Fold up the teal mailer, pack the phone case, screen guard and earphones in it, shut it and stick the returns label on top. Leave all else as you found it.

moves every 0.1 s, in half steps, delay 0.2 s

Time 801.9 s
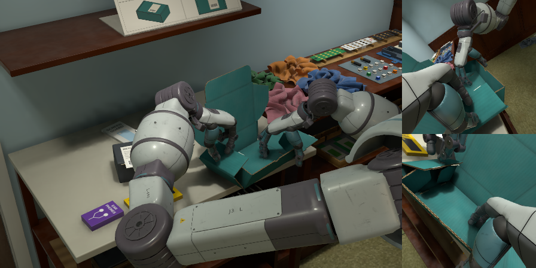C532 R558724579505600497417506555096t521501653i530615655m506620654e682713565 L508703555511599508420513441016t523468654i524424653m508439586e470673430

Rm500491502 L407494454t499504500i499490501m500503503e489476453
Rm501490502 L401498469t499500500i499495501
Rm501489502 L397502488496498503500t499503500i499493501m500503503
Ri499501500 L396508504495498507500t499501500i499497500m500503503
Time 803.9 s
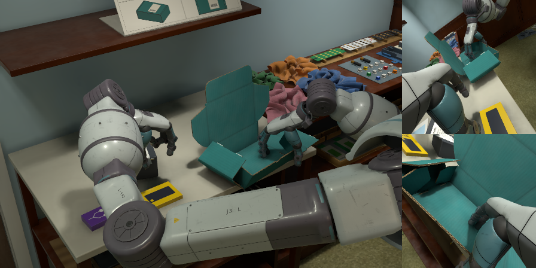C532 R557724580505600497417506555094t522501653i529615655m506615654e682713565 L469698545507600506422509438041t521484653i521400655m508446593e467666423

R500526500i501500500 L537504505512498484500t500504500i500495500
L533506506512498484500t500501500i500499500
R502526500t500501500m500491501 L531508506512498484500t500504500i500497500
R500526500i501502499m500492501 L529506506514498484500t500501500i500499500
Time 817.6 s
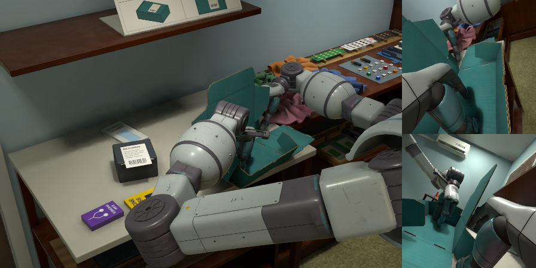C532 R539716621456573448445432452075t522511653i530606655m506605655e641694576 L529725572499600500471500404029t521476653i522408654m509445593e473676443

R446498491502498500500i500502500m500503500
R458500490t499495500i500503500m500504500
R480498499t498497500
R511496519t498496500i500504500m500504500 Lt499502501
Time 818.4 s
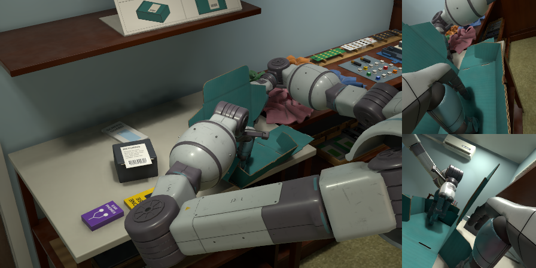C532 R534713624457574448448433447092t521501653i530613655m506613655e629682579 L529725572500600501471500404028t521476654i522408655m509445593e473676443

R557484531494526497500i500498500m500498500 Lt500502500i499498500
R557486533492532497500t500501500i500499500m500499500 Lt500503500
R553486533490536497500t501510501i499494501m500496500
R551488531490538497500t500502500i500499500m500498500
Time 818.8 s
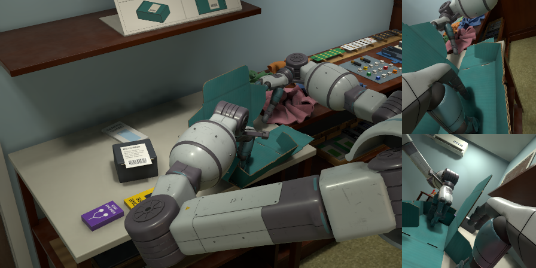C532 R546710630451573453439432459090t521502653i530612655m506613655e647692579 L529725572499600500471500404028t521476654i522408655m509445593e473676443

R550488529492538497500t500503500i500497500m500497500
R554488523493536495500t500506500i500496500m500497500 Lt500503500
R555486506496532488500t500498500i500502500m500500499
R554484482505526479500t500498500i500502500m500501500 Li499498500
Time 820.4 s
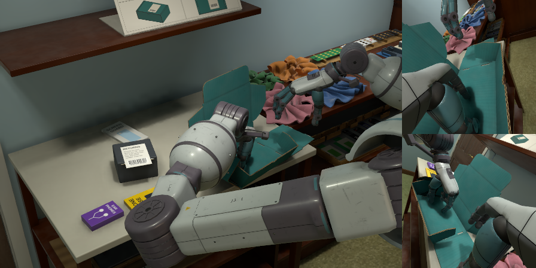C532 R570701598483598504403483514101t521497653i530618655m506618654e706698571 L529725572500600501471501404030t521476653i522407655m509445593e473676443

R487522453502512516500t500498500i500502500m500502500 Li500502500
R493524461501510520500t500496500i500504500m500504500
R493526465501508524500
R493526465501508524500t500495499i500505499m500506500
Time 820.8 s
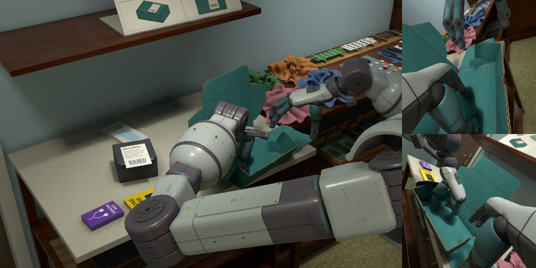C532 R567705587474596509407473523110t521493653i530623655m506623655e709705563 L529725572500600501471501404030t521477653i522407655m509445593e473676443

R496524470501506520500t500495499i500504499m500506500
R498514484
R499506496501502504500 Lt501501501i500502500
R498502502
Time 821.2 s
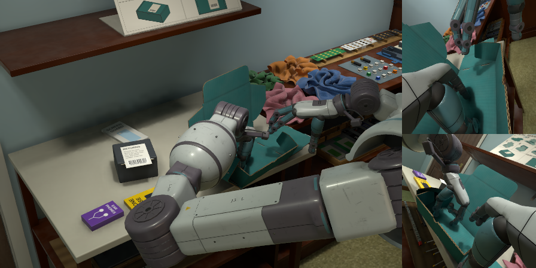C532 R565709581461592511413460527119t521487652i530629654m506630655e714713553 L529725572500600501471501404030t521477653i522407655m509445593e473676443

hold
Li500503500
hold
hold
hold
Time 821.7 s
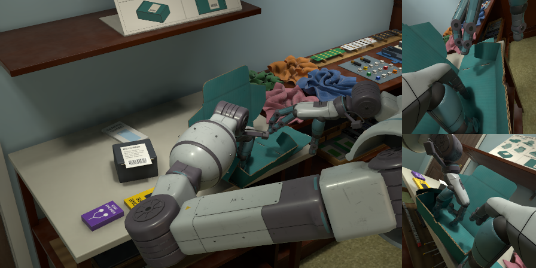C532 R565709581461591511413459528119t521486652i530630654m506630655e714713553 L529725572499600501471500404029t521476654i522408655m509445593e473676443

hold
Li500503499
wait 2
Li500499500
hold
Li500498501
hold
Li499497501
Lt500503500
hold
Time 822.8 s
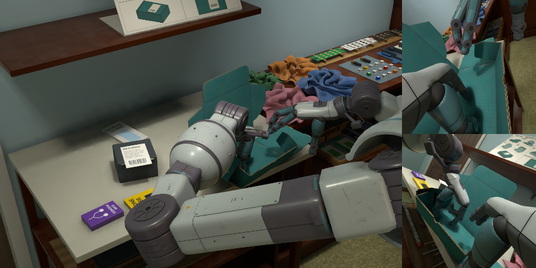C532 R565709581461591511413459528119t521486652i530630654m506630655e714713553 L528725572499600500471500404027t522476654i522410655m509445593e473676443

Li499496500
hold
Li499495500
hold
R494504501500500498500t500502501i500498501m500497500 Li499495500
R486508502497504494500
R478512505497506492500t500505501i500495501m500497500
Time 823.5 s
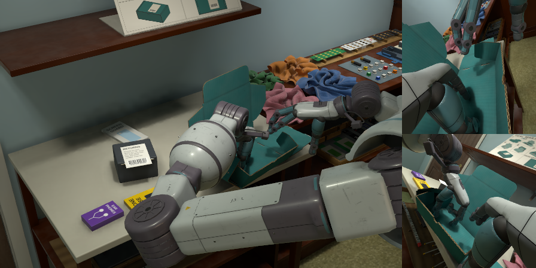C532 R565709581461592511413460528119t521486652i530629654m506630655e713713553 L528725572499600501471500404028t521476653i522408654m509445593e473676443

R476514505497506490500t500502501i500499500m501500500 Li499497501
R478514505497506490500t500511503i500494501m500496500
R478514503497508492500t500502501i500505499m500499500
R480514505499508492500t500503500i500503498m500496500 Lt500503500
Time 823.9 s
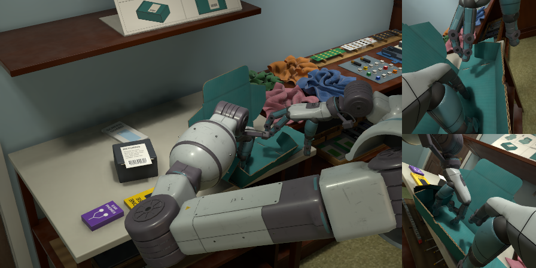C532 R561712582468594510412466533112t521491653i530620656m506627655e705716555 L529725572499600501471500404029t521476653i522407655m509445593e473676443

R478512505497506492500i500505498m500495500
R478514505497506490500t500501499i500499498 Lt501504500
R478516505496506488500t500503499i500497498m500495500
R477520509494506485500t500504500m500495500 Li500497500
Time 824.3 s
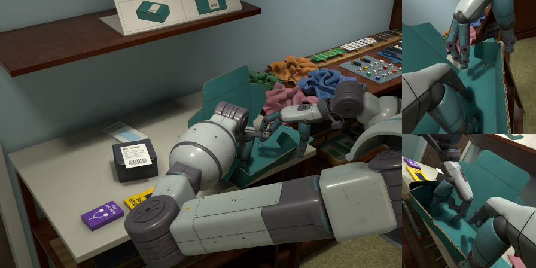C532 R557714582474596510412472538105t521495653i530619657m506621655e698718556 L529725572500600501471501404029t521476653i522407655m509445593e473676443

R478528513491504477500t500505500i500501499m500495500 Lt501503501
R480530515488500469500t500501500i500499500m500496500
R482530513485500466500t500508501i500495501m500499500 Li499498500
R485530510485500468500t500517501i500488501m500497500
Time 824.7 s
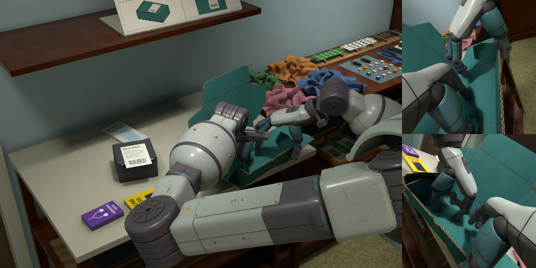C532 R553720584490599504410490542098t522499653i530618655m506616655e686716561 L528725572499600501471501404029t521476653i522407655m509445593e473676443

R491532505489500475500t501526501i500484501m500494500
R494526503492500483500t500518500i500490500m500495500 L498504498
R500526502t500488499i500507499m500502500 L498482498
R502530500t499482498i500509499 L492450501500496500500t500505501i499497500
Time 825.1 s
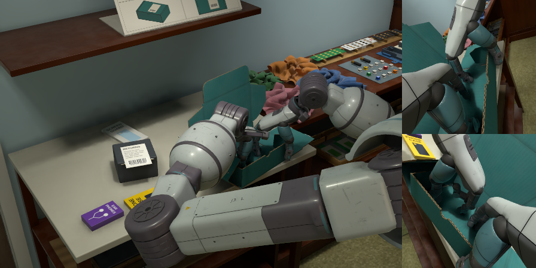C532 R552723585507600496410508542075t522515654i530608655m506613654e675713565 L528725572499600500471500404031t522477653i521406655m509445593e473676443

Rt499481498i500511499m500504501 L484418502502490498500t499501500i500499500
Rt499488498i500511499m500504501 L478412503502488498500t499502500i500498500e484460498
Ri500511499 L474422502500490498500e486460500
Ri500512498 L476440499500498498500t500502500i500498500e490468497
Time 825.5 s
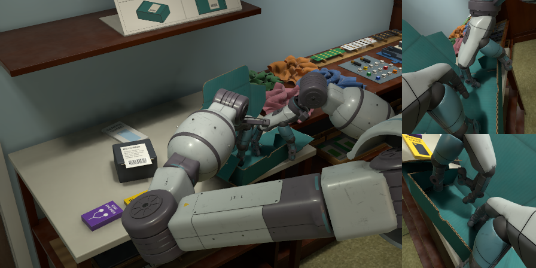C532 R552724585506600496409507542096t521495652i530610655m506614654e676713565 L526710571500600502476502403035t521480654i521404655m509445593e471670443

Rt500501500i501513498m500503501 L478458499500506500500t500503500i500497500
Rt500503501 L481472495498510500500i500498500
Rt500505501 L483476494500514500500t500505500i500495500
Rt500506501i500495501m499505503 L483478494500516498500t500502500i500498500
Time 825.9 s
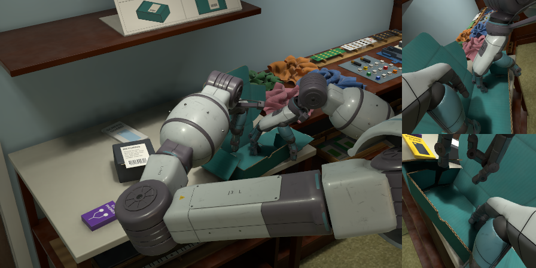C532 R552724585506600497409507542103t521493652i530621653m506613653e676713565 L522700571500600502475502403038t521483654i521402655m509445593e469665442

Rt500506501i499493502m499506503 L483480492502516498500t500504500i500495500
Rt500506501i499493502 L480486489506516497500t500502500i500498500
Rt500505501i500494501m499507503 L477494483509516493500t500505500i500495500
Ri500494501 L473502480514516488500t500503500i500498500
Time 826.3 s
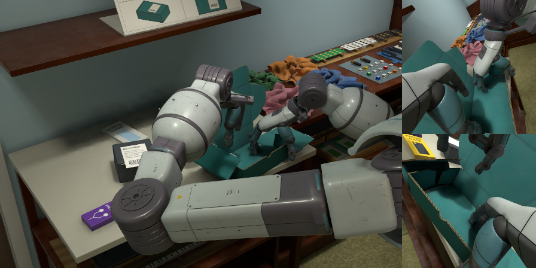C532 R552724585506600497409507542096t521499653i530619654m506613653e676713565 L519694568501600504463504407045t521487654i521397655m508445593e468663438

Rt500503500i500494500m499508503 L468510472520518485500t500505500i500495500
Ri500495500m499509503 L466516470524520483500
L463518469524520483500t500506500i500494500
Ri500501500 L464518471524518483500t500504500i500497500e507524432
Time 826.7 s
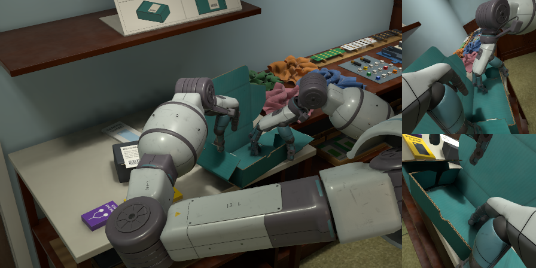C532 R552724585506600497409506542090t521503653i530613655m506613654e676713565 L513695562512598517452521415052t521491654i521392655m508445593e467666424

Ri500503500m500510502 L464518471526518480500t500506499i500494500e510528440
Rt500499500 L464518471526520480500
Rm500511502 L466520472524520481500t500507500i500493500
R500528502 L464520473524518483500t500504500i500497500
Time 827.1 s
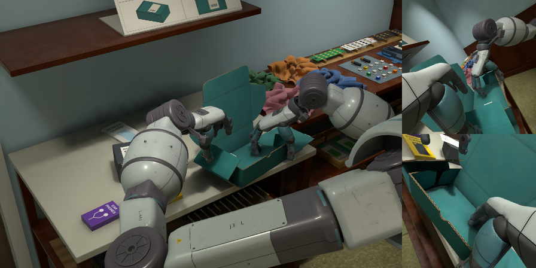C532 R552723585506600497409506542090t521503653i530614655m506613655e676714565 L507697556528590533445543429061t521497653i521386655m508445593e469673411

Rt500499500m499511502 L466522472524518483500t500506500i500495500
L473518480518516485500t500504500i500496500
Rm499512501 L487512494509508491500t500504500
L496506503
